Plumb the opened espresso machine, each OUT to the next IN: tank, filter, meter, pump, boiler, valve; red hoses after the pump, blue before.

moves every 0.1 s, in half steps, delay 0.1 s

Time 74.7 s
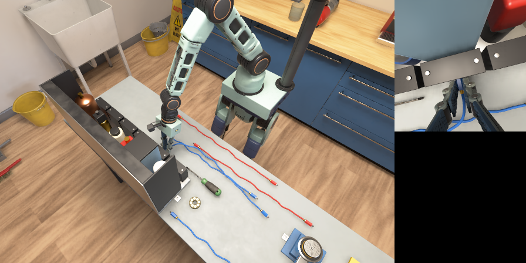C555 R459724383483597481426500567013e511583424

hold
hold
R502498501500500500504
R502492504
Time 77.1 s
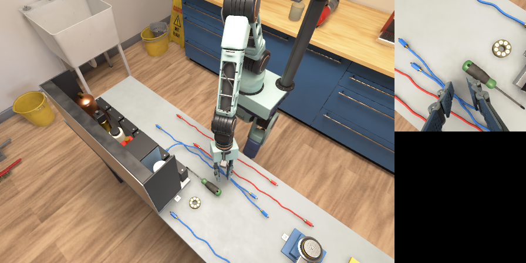C555 R523720343504597475402499482032e530580410

R581508431498466499500
R581504431498468499500
R577502434498470499500e523526456
R579506435498468499500
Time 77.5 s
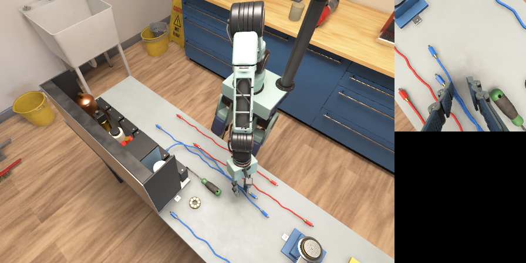C555 R541722329510597476409500459032e533585400

R572512440500470500500
R561516450498474499500
R548520461498480499500
R531518474498486499500
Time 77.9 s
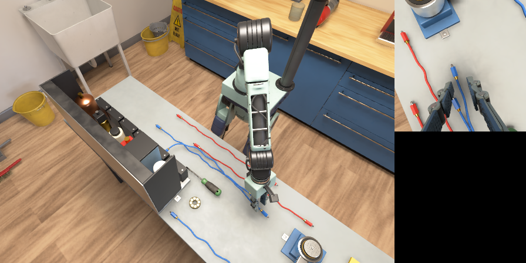C555 R556724316515597479420500440032e537592390

R519512483498492499500
R508506493498496499500
hold
R497500501500500500500
